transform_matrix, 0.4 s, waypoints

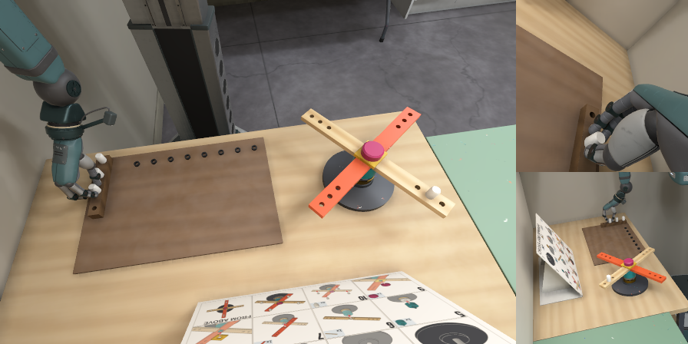R 511 -53 47, 0 0 -100, 99 -15 0, 12, tips 15 32 124, 24 59 126, 6 58 126. Base. Camera 774 392 605, -51 -9 -86, -9 99 -5
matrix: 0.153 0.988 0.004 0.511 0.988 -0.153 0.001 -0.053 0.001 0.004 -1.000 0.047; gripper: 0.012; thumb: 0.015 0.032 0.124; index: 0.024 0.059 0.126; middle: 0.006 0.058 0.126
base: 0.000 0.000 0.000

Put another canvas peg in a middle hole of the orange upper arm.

matrix: 0.148 0.989 0.004 0.511 0.989 -0.148 0.002 -0.050 0.002 0.004 -1.000 0.054; gripper: 0.000; thumb: 0.016 0.043 0.122; index: 0.023 0.054 0.124; middle: 0.006 0.056 0.124
